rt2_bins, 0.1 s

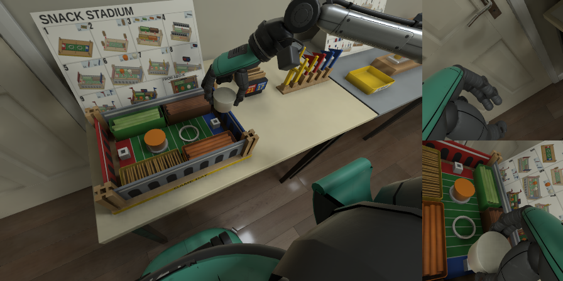R 410 -225 162, -1 -1 -100, 58 81 -1, 44, tips 15 15 124, 24 74 126, 6 74 125, -10 43 56, -22 42 51. L 401 420 292, -2 -2 -100, -100 0 2, 22, tips 15 -28 124, 24 -65 126, 6 -65 126, -10 -40 66, -21 -39 59. Base. Head -26 48. Camera 133 -35 461, 48 -29 -82, -43 -90 7

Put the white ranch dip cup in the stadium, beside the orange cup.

0 133 144 128 129 128 133 176 128 128 128 128 128 128 128 128 128 128 128 128 128 128 128 128 128 128 128 128 128 196 128 128 128 128 128 128 128 128 128 128 128 128 128 128 128 128 128 128 128 128
